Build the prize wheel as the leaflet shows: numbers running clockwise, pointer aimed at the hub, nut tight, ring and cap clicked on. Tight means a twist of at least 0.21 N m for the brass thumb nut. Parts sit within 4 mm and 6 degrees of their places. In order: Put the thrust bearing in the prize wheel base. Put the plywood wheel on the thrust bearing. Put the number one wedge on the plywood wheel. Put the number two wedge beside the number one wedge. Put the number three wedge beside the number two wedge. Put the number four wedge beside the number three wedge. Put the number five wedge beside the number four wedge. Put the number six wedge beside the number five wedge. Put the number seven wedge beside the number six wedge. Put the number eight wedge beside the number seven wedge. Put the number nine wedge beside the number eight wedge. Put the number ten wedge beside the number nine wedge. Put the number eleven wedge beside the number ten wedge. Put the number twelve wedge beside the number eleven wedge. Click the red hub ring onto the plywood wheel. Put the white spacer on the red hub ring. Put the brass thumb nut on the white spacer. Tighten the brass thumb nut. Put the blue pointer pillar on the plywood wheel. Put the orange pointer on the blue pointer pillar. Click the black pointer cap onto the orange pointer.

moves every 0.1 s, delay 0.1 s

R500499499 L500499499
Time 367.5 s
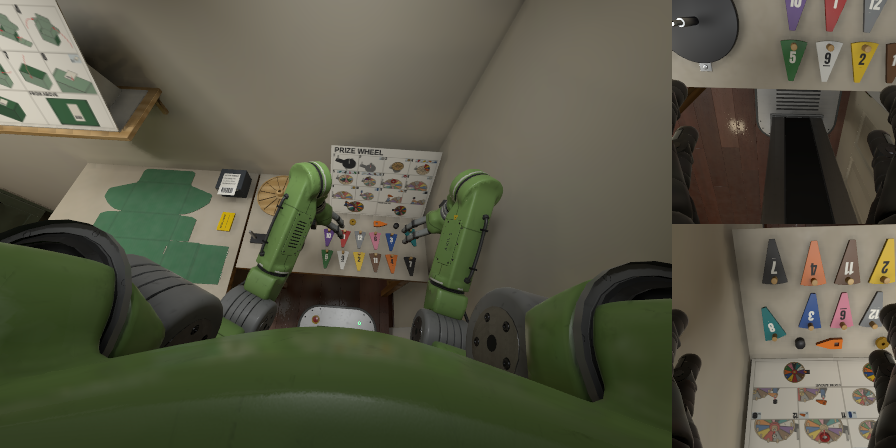C564 R571659318500600500400500508126t518426647i518574647m482574647r482426647e550622249 L485660326500600500600500492126t518574647i518426647m482426647r482574647e453620260

Rt500506500i500494500m500494500r500506500 L500499507500499500500
Rt500512500i500489500m500489500r500511500 L501500519500497500500e506496515
R499500499t500511500i500489500m500489500r500511500 L497500532500494500500e509495525
Rt500509499i500490499m500490499r500510499 L489500541501493500500e508495531
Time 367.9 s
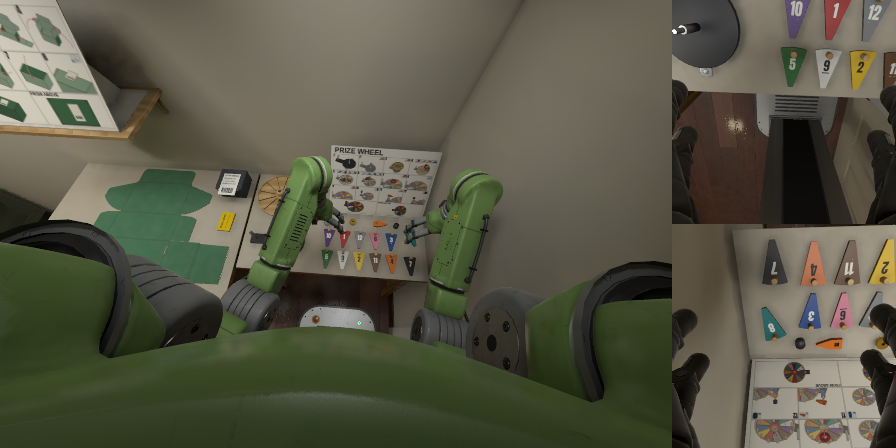C564 R571659318500600500400500508113t518435647i518565647m482565647r482435647e550622249 L485660332500600499600500495126t518574647i518426647m482426647r482574647e455620263

Rt500506500i500489500m500489500r500511500 L479500544501492500500
Rt500505500i500489500m500489500r500511500 L469499542501491500500
Rt500505500i500488500m500488500r500512500 L461499536501491500500
Rt500507500i500489500m500489500r500511500 L456499530501491500500
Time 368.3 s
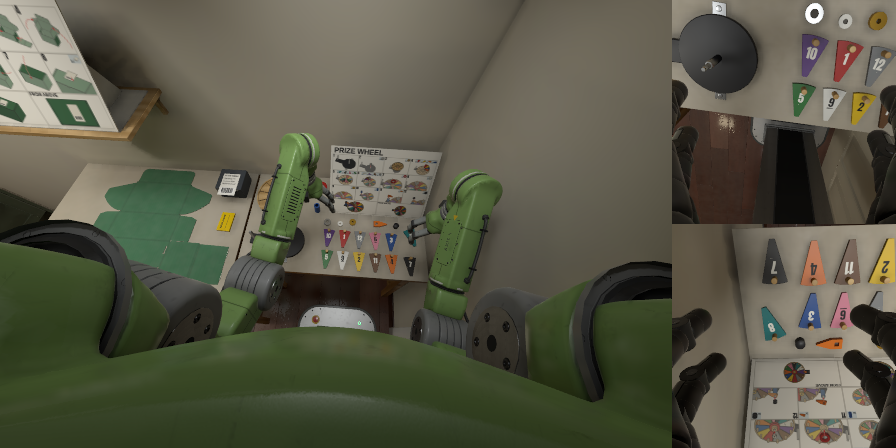C564 R571659318500600500400500508092t518444647i518552647m482552647r482448647e550622248 L476660349500600499600500507126t518574647i518426647m482426647r482574647e457617276

Rt500508500i500489500m500489500r500511500 L451499523501491500500
Rt500508500i500495500m500495500r500505500 L449499518501492500500
Rt500509500i500495500m500495500r500505500 L448500512501492501500
Rt500509500 L447499508501491501500
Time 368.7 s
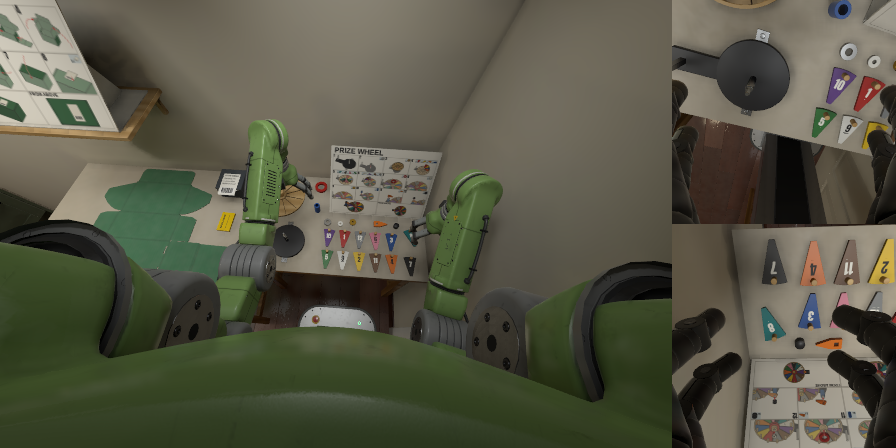C564 R571659318500600500400500508072t518454647i518541647m482541647r482459647e550622249 L456660359501600499598499519126t518574647i518426647m482426647r482574647e453616283

Rt500501500i500494499m500494499r500506499 L446500502501491501500
Rt500511499i500479496m500479496r500521496 L446499498500491501500
Rt500502500i500497500m500497500r500503500 L447499492500492501500
Rt500502500i500506501m500506501r500494501 L448499489500492500500
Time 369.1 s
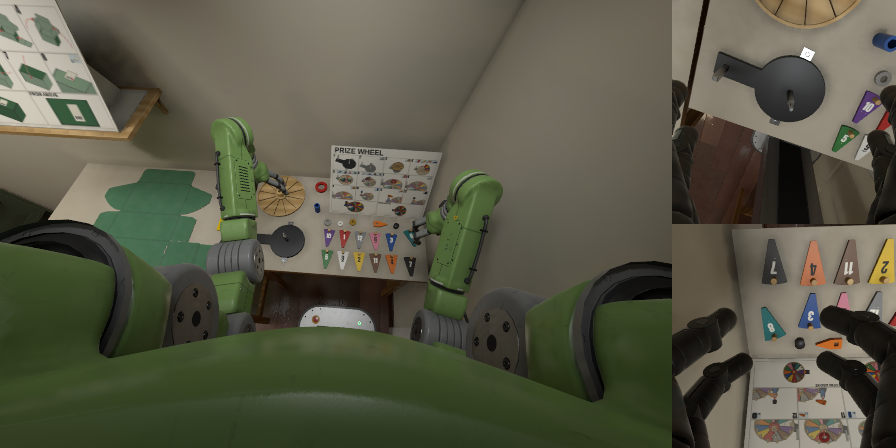C564 R571659318500600500400500508049t518463646i518528645m482528645r482472645e550622248 L434660360500600500595500531126t518574647i518426647m482426647r482574647e446615285

L448500486500491500500
L449499484500491501500
Ri500502500m500502500r500498500 L450499480500491501500
L451499478500492501500
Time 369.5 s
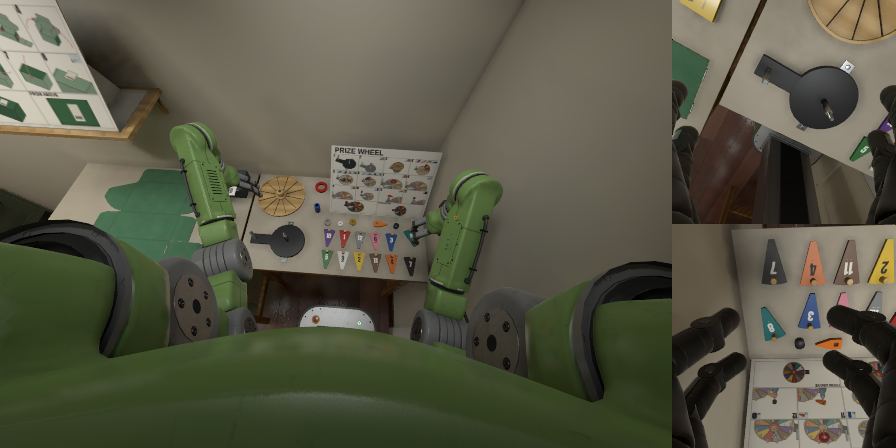C564 R571659318500600500400500508059t518463647i518538647m482538647r482462647e550622249 L410660353501600500590499544126t518574647i518426647m482426647r482574647e438614283

L452499475500491501500
L454499474500491501500
L459500474500492501500
L467500477500494501500
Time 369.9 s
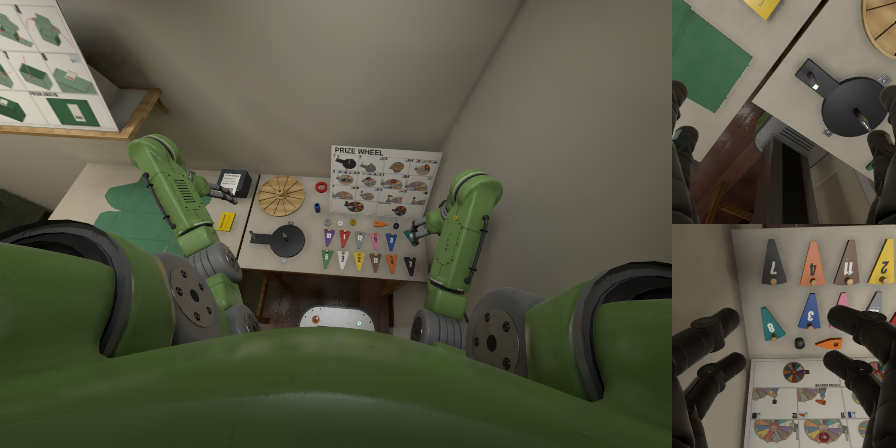C564 R571659318500600500400500508059t518463647i518538647m482538647r482462647e550622249 L391660343501600500584499555126t518574647i518426647m482426647r482574647e433614280

L479499483500496501500
hold
L499499498
hold
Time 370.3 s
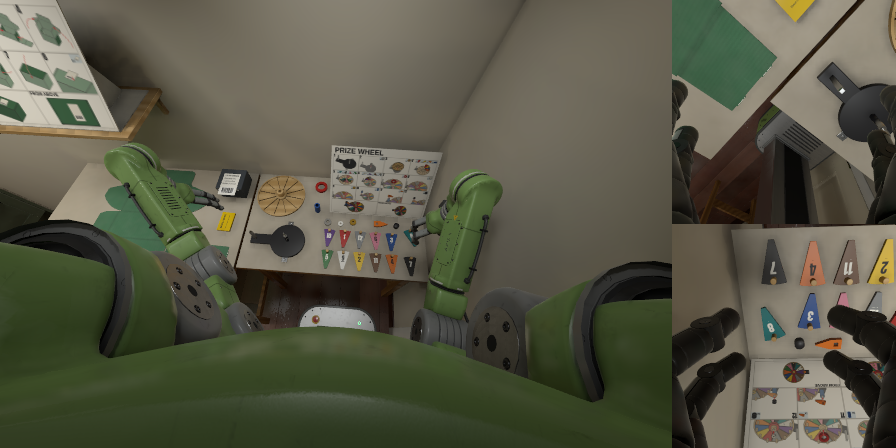C564 R571659318500600500400500508059t518463647i518538647m482538647r482462647e550622249 L385660339500600501582500558126t518574647i518426647m482426647r482574647e431614279

hold
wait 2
R501499498 L501499498
L501498498
hold
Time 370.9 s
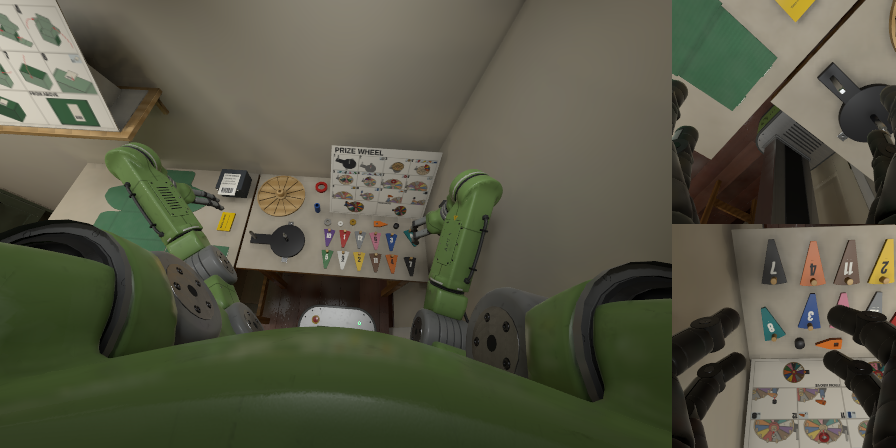C564 R571659318500600500400500508059t518463647i518538647m482538647r482462647e550622249 L385660339500600500582500558126t518574647i518426647m482426647r482574647e431614279

hold
hold
hold
Re500504500
Re501507502 Le500500501
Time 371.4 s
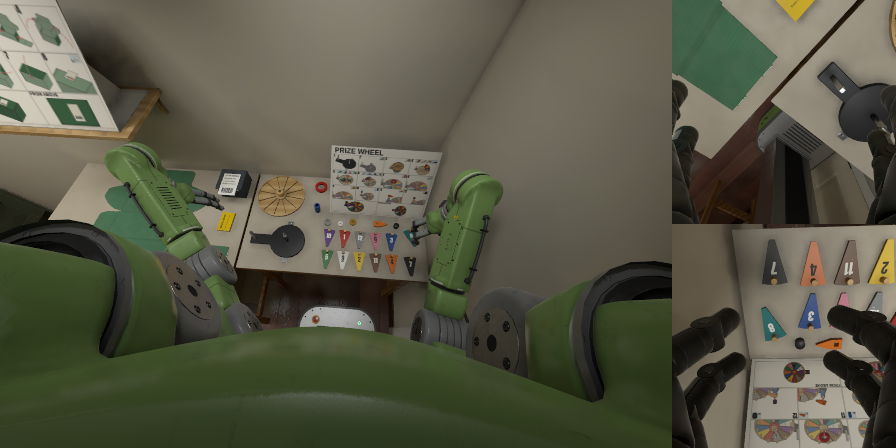C564 R571659318500600500400500508059t518463647i518538647m482538647r482462647e550622249 L386660339500600500582500558126t518574647i518426647m482426647r482574647e431614279

hold
hold
hold
R500500498
B500504508
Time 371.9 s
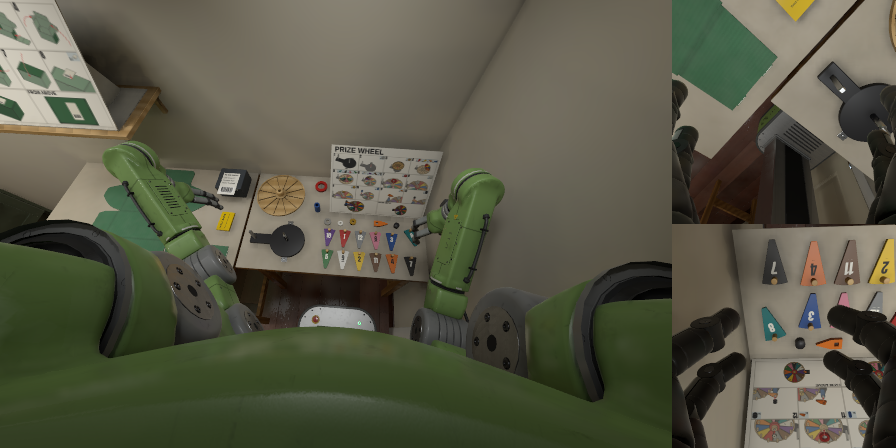C564 R571658318500600500400500508059t518463647i518538647m482538647r482462647e550623249 L386659339500600500582500558126t518574647i518426647m482426647r482574647e431613279

B500511523
B501519540
L496502499 B501525554
B500531565
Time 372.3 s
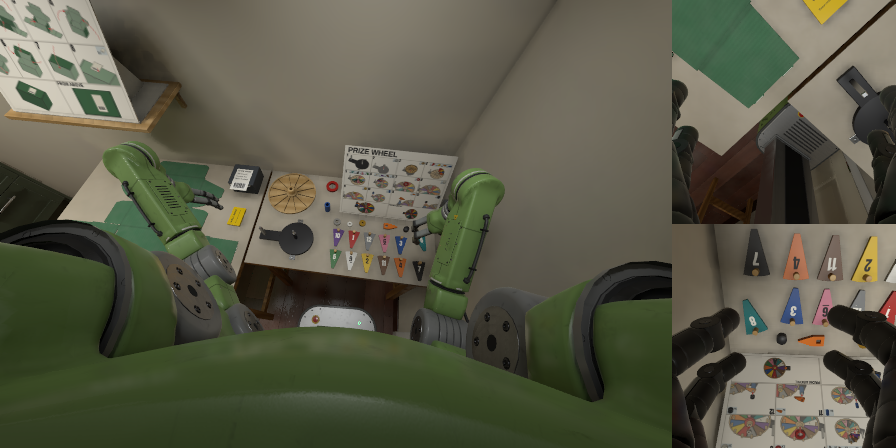C564 R570658318499600500400499508059t518463647i518538647m482538647r482462647e548623249 L385658339499600500582500558126t518574647i518426647m482426647r482574647e429613279

B500534570
B500533570
B500530564
L503497497500500500500 B500525553
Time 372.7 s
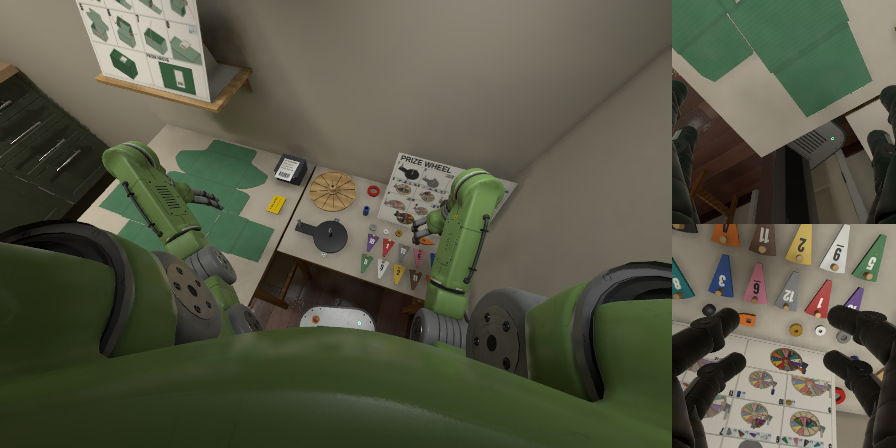C564 R572658317500600500400500508059t518463647i518538647m482538647r482462647e554622247 L386660338500600500582500558126t518574647i518426647m482426647r482574647e436613279

B500518538
B500509521
hold
hold
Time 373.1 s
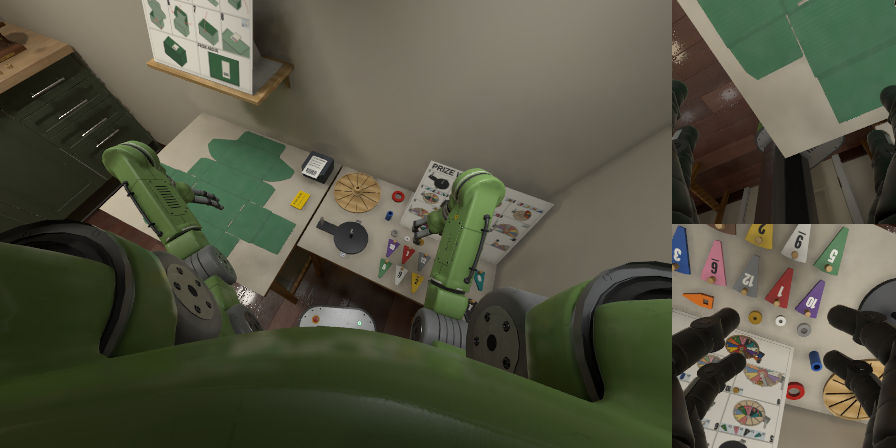C564 R573658318500600500400500508059t518463647i518538647m482538647r482462647e552623249 L387659339501600500582499558126t518574647i518426647m482426647r482574647e433613279

hold
hold
hold
hold
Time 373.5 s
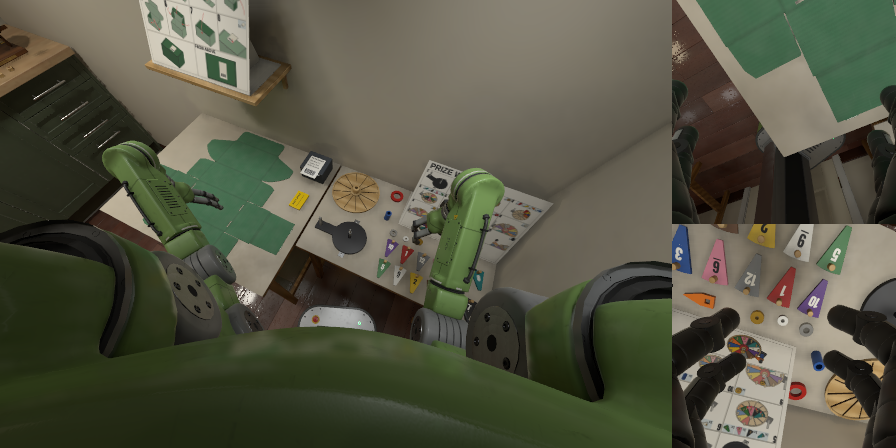C564 R571658318500600500400500508059t518463647i518538647m482538647r482462647e550623249 L385659339500600500582500558126t518574647i518426647m482426647r482574647e431613279

hold
hold
hold
hold
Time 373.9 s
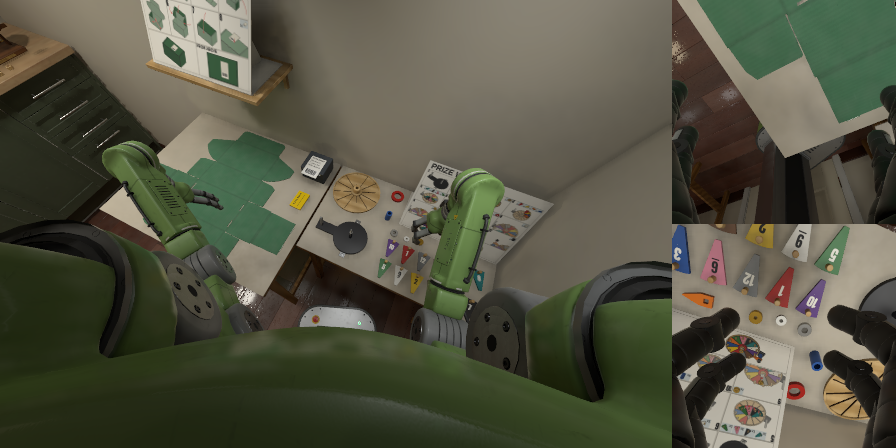C564 R572658318500600500400500508059t518463647i518538647m482538647r482462647e551623249 L386659339500600500582500558126t518574647i518426647m482426647r482574647e432613279

R501502499 L501501499
R500507499e500508500 L500507499e500508500
R500514499e500515500 L500515499e500516500
R500522499e500522500 L500522499e500521500
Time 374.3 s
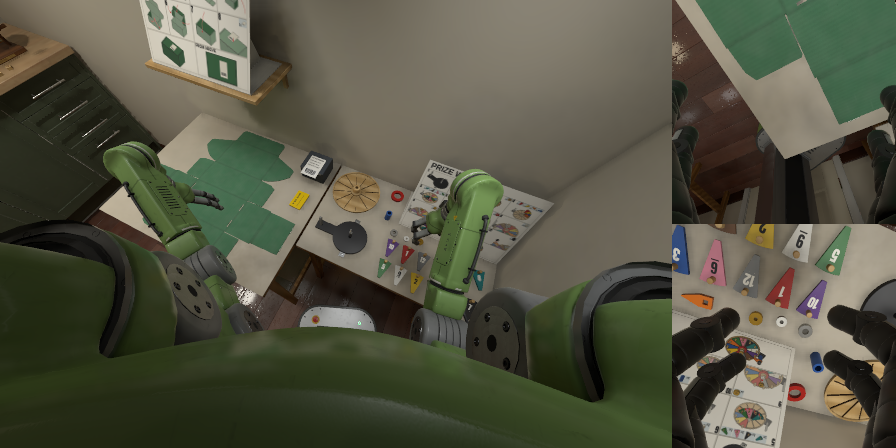C564 R571658318500600500400500508059t518463647i518538647m482538647r482462647e550622249 L385660339500600500582500558126t518574647i518426647m482426647r482574647e431612279

R501527499e500526500 L500526499e500524500
R501527499e500527500 L501526499e500525500
R501524499e500525500 L501524499e500525500
R500523499e500523500 L501522499e500524500
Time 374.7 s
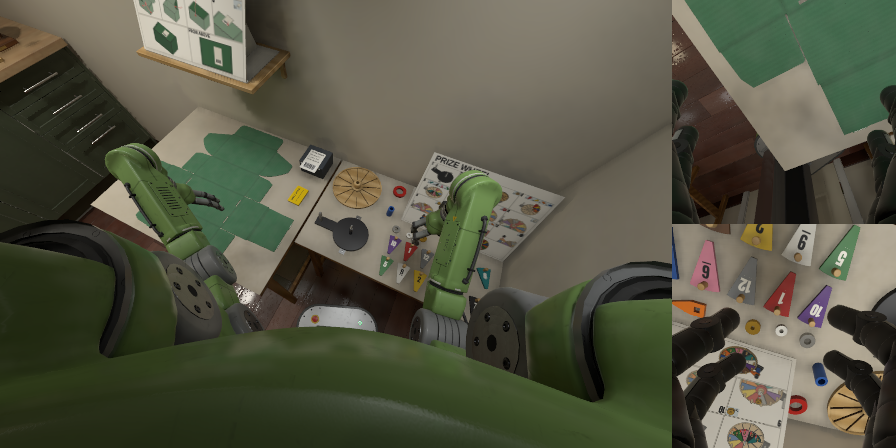C564 R571659318500600500400500508059t518463647i518538647m482538647r482462647e550624249 L386661339500600500582500558126t518574647i518426647m482426647r482574647e431614279

R500523499e500523500 L500522498e500523500
R500522499e500523501 L500521499e500522500
R501521499e500522501 L500521499e500522500
R501520499e500521500 L501520499e500522500
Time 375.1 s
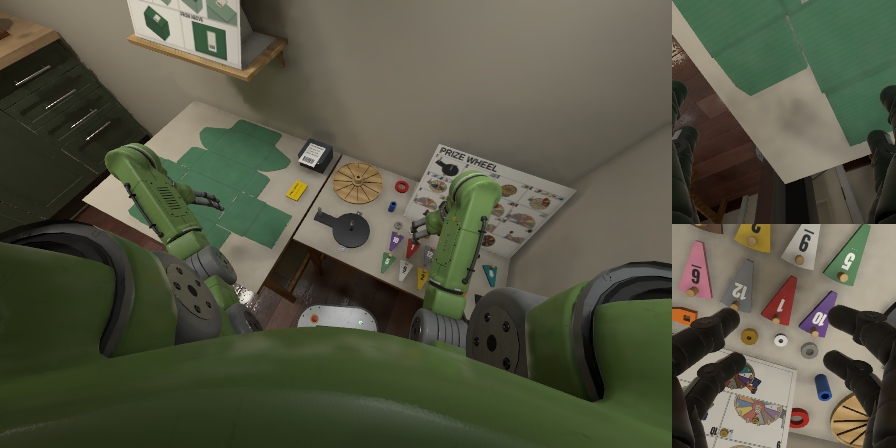C564 R571659318500600500400500508059t518463647i518538647m482538647r482462647e550624249 L386661339500600500582500558126t518574647i518426647m482426647r482574647e431614279

R501518499e500519500 L501517499e500520501
R500511499e501514501 L501511499e499516501
Re500507501 Le499508501
hold
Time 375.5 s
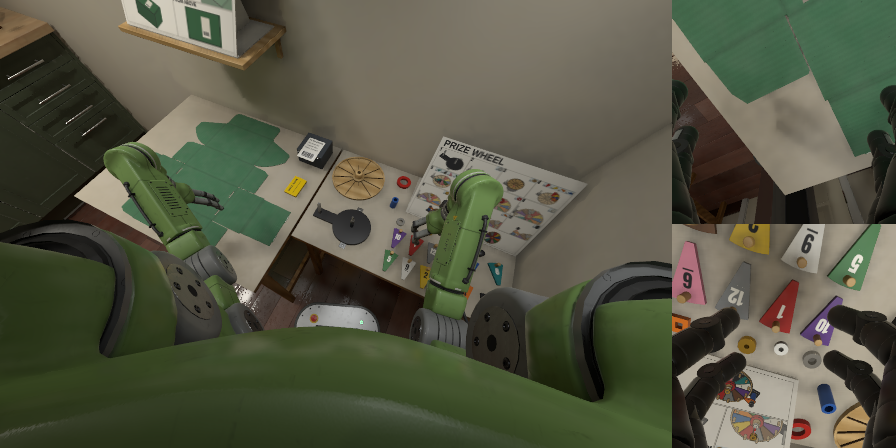C564 R571658318500600500400500508059t518463647i518538647m482538647r482462647e550623249 L386659339500600500582500558126t518574647i518426647m482426647r482574647e431614279

R501500499
L500500499
hold
R503502502t500505500i500496500m500496500r500504500
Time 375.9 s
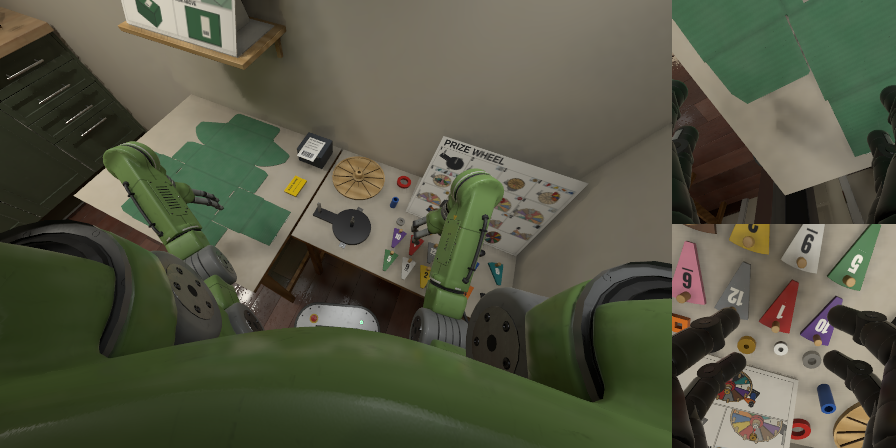C564 R571658318500600500400500508059t518463647i518538647m482538647r482462647e550623249 L386659339500600500582500558126t518574647i518426647m482426647r482574647e431614279

R509506510500502500500i500495500m500495500r500505500e504502511
R514512520500503500500i500495500m500495500r500505500e507503520
R517518530500505500500t500505499i500493499m500493499r500507499e509502527
R516523537501506500500t500501500i500499500m500499500r500501500e511502530
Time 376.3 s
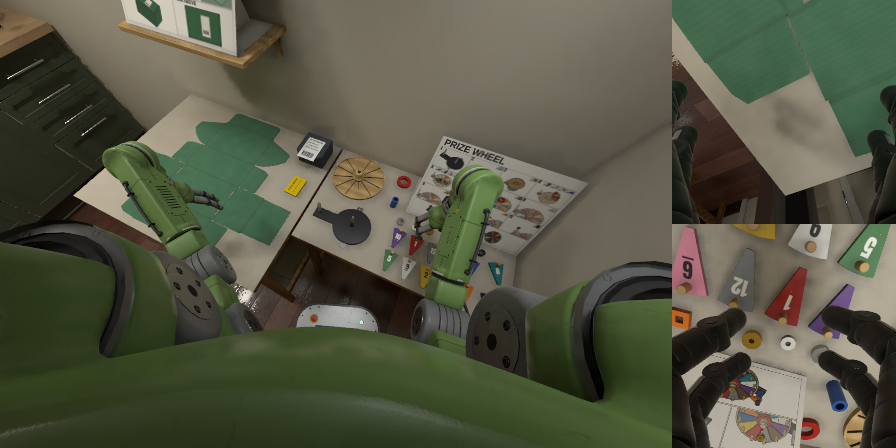C564 R576662326500600499401500512048t518468646i518532646m482532646r482468646e553624257 L386659339500600500582500558126t518574647i518426647m482426647r482574647e431613279

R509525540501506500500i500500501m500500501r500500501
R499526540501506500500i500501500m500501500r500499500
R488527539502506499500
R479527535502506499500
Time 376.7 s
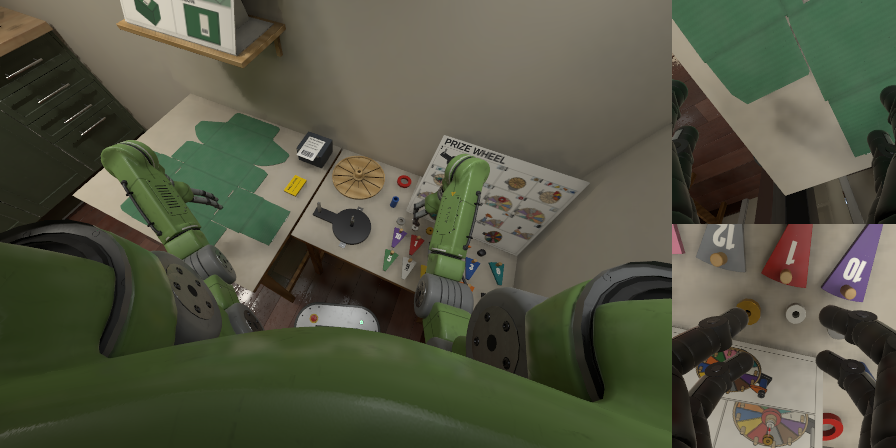C564 R576673342500600499402500520047t518468647i518532646m482532646r482468646e556626270 L385658339500600500582500558126t518574647i518426647m482426647r482574647e431613279

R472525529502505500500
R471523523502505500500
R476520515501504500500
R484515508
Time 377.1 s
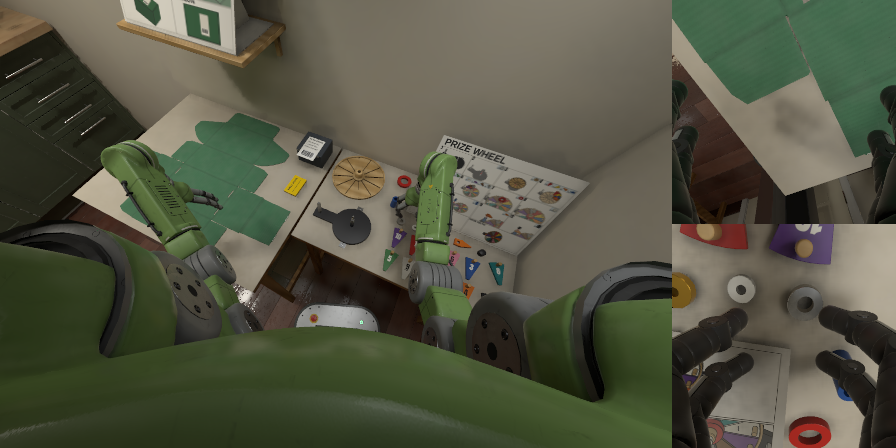C564 R566683352500600499404501527047t518468647i518532646m482532646r482468646e554628277 L385659339500600500582500558126t518574647i518426647m482426647r482574647e431613279

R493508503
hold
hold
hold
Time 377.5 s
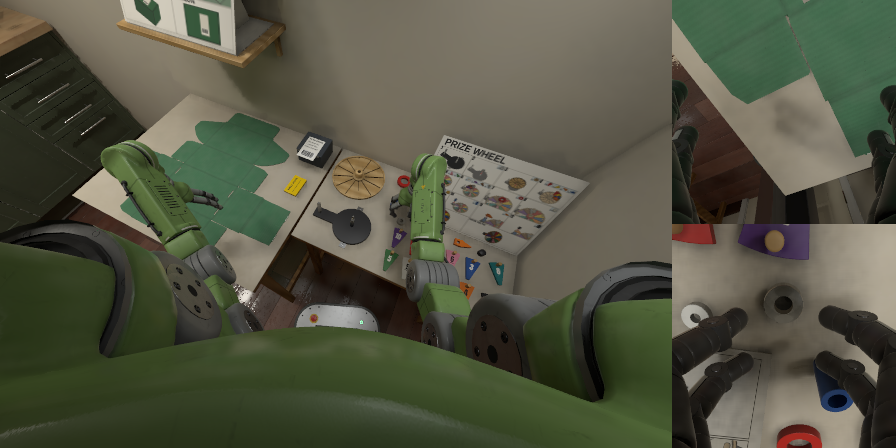C564 R564685353500600499404500528047t518468647i518532646m482532646r482468646e554629277 L385658339500600500582500558126t518574647i518426647m482426647r482574647e431613279

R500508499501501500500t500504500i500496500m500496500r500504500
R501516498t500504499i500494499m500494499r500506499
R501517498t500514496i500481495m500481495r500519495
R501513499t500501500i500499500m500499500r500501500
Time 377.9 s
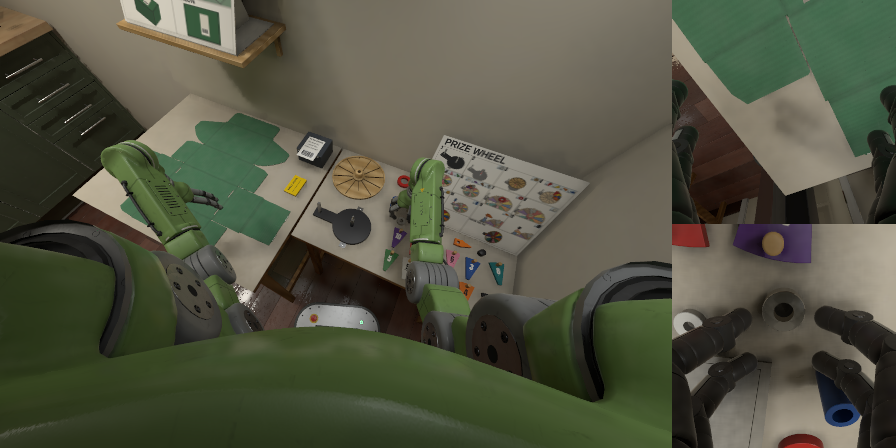C564 R564690353500600500404500528033t518475645i518524645m482524645r482476645e554630277 L386659339500600500582500558126t518574647i518426647m482426647r482574647e431613279

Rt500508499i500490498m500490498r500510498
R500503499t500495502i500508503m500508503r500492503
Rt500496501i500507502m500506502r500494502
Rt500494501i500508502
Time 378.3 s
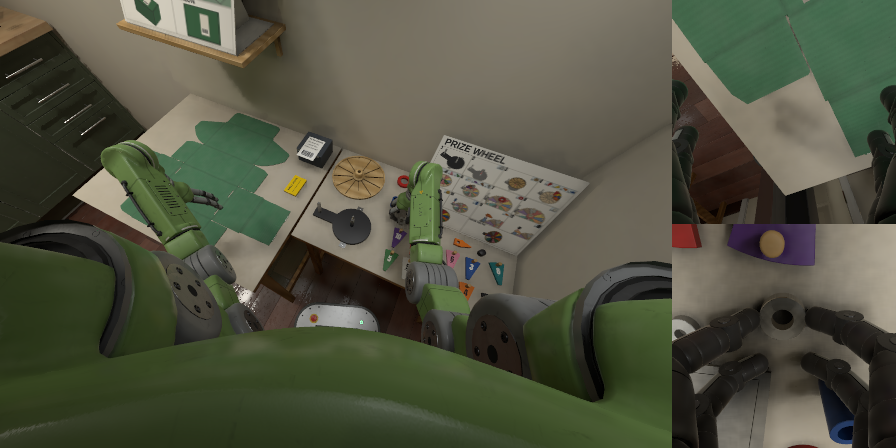C564 R564692353500600500404500528034t518475646i518524646m482524646r482476646e554630277 L385659339500600500582500558126t518574647i518426647m482426647r482574647e431613279

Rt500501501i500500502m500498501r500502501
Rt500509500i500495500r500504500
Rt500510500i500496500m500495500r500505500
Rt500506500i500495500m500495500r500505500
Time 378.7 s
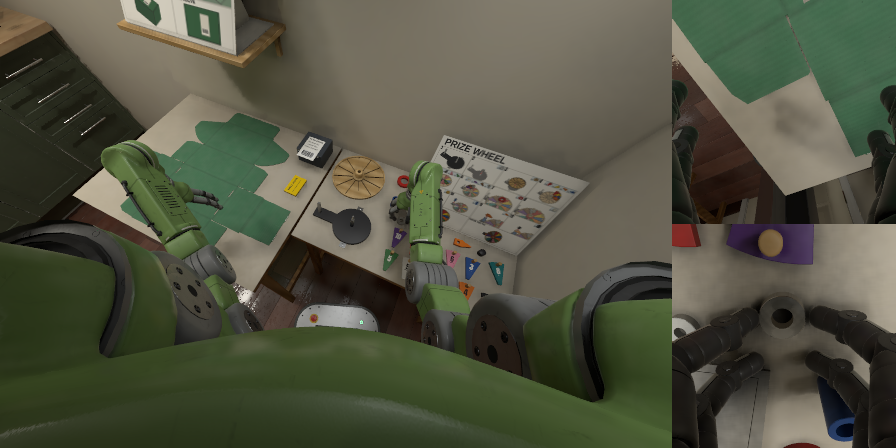C564 R564691354500600500404500528029t518479647i518524647m482523647r482478647e554630277 L386659339500600500582500558126t518574647i518426647m482426647r482574647e431613279

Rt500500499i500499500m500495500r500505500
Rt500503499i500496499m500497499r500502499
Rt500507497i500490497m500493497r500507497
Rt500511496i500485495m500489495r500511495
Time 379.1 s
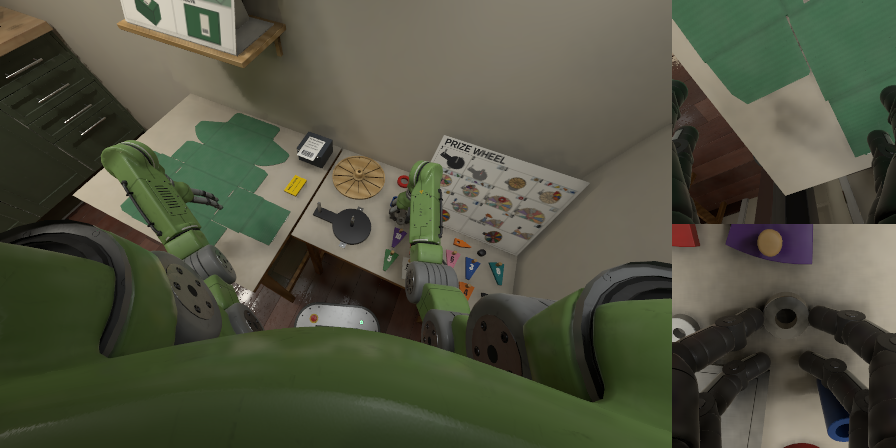C564 R564692354500600500404500528028t518480646i518524646m482517646r482483645e554630277 L386659339500600500582500558126t518574647i518426647m482426647r482574647e431613279

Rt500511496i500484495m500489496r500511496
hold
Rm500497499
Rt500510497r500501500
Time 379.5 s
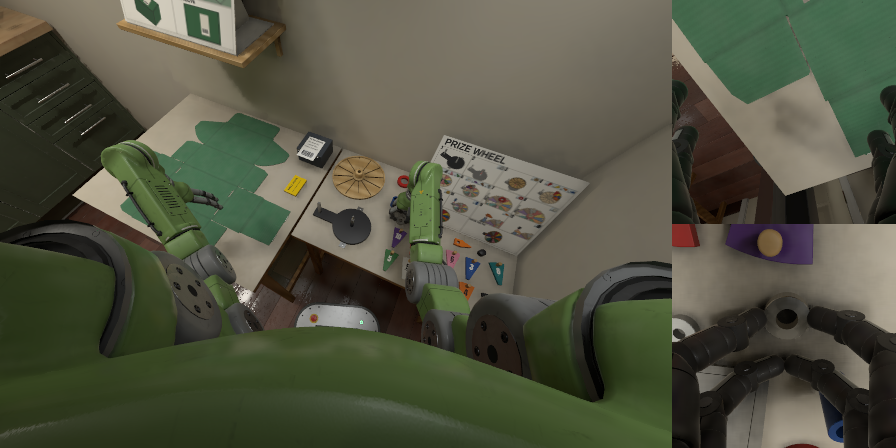C564 R564692353500600500404500528026t518482646i518524646m482507642r482493642e554630277 L386659339500600500582500558126t518574647i518426647m482426647r482574647e431613279

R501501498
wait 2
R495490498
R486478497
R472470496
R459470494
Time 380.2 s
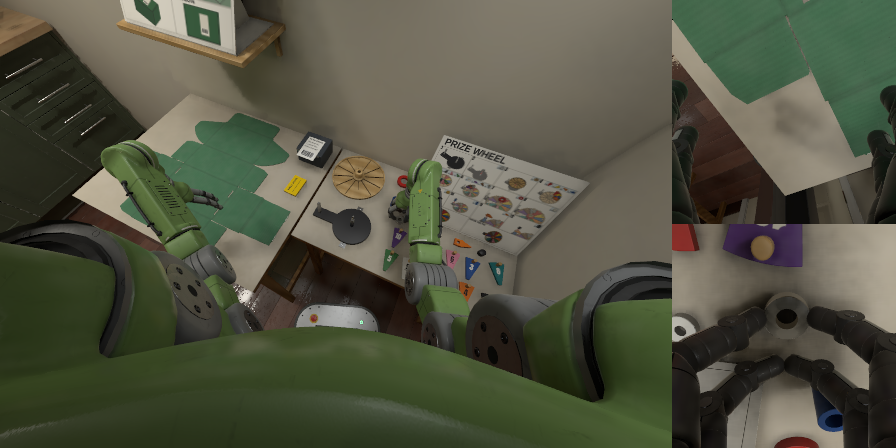C564 R560686353500600501404500528026t518481646i518523646m482507642r482493642e551629275 L385658339500600500582500558126t518574647i518426647m482426647r482574647e431613279

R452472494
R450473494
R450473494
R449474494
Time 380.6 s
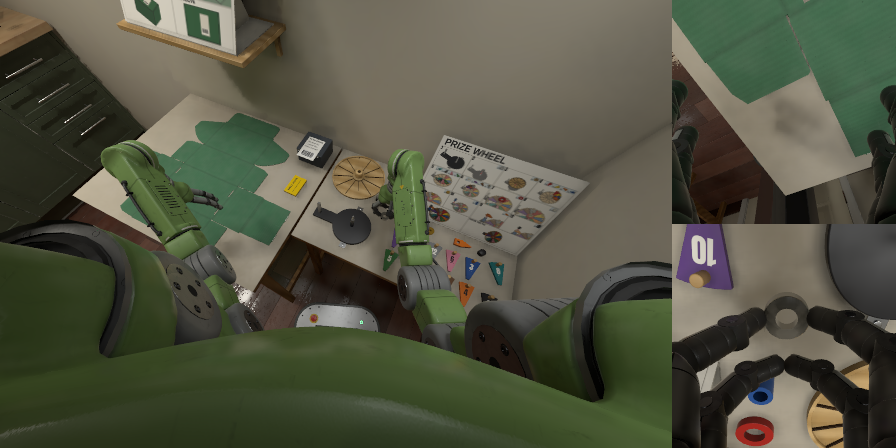C564 R541675351501600501404501528026t518481646i518523646m482507642r482493642e546627275 L386659339500600500582500558126t518574647i518426647m482426647r482574647e431613279

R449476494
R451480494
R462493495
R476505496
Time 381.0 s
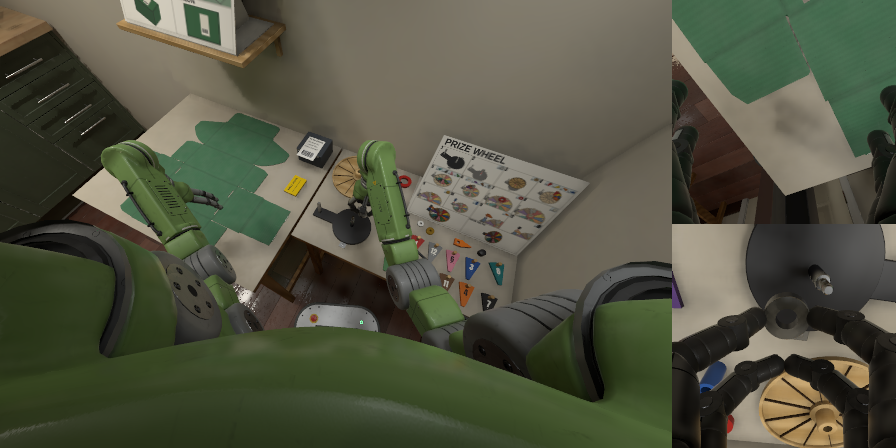C564 R520666349501600501404501528026t518481646i518523646m482507642r482493642e540624277 L386659339500600500582500558126t518574647i518426647m482426647r482574647e431613279

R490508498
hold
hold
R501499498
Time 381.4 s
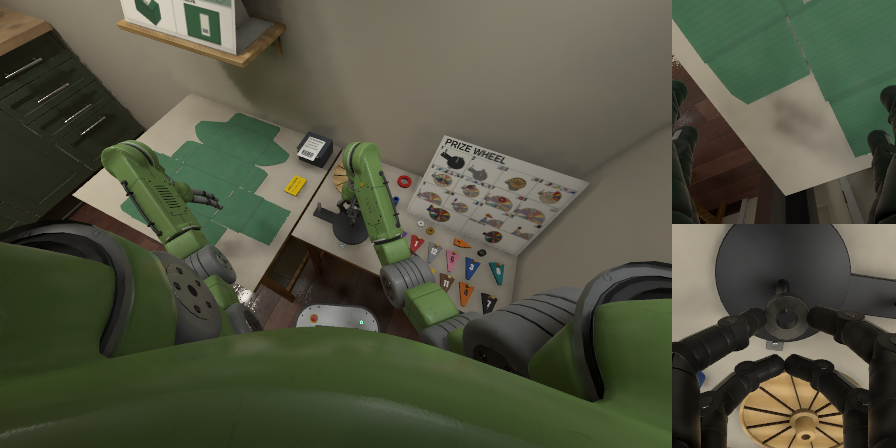C564 R516668348501600500404501528026t518481646i518523646m482507642r482493642e539625277 L386659339500600500582500558126t518574647i518426647m482426647r482574647e432613279

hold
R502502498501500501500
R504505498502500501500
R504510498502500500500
